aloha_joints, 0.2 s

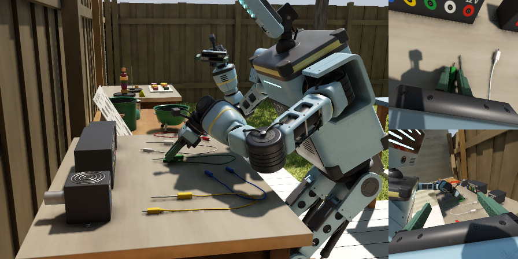R joints 40 45 50 127 -48 87 -23, 325 -340 1157, 35 93 -7, 93 -35 6, 110. L joints 93 33 -72 117 -147 87 68, 559 102 873, 64 -9 -76, -13 -99 0, 19. Torso joints 372. Base. Camera 688 1341 1281, -17 -96 -25, -99 17 0
[1.615, 0.579, -1.258, 2.044, -2.563, 1.519, 1.179, 0.17, 0.693, 0.781, 0.868, 2.209, -0.841, 1.523, -0.410, 1.00, 0.372, 0.000, 0.000, 0.000]

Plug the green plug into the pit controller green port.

[1.603, 0.581, -1.265, 2.039, -2.579, 1.505, 1.180, 0.17, 0.693, 0.781, 0.868, 2.209, -0.840, 1.523, -0.410, 1.00, 0.373, 0.000, 0.000, 0.000]
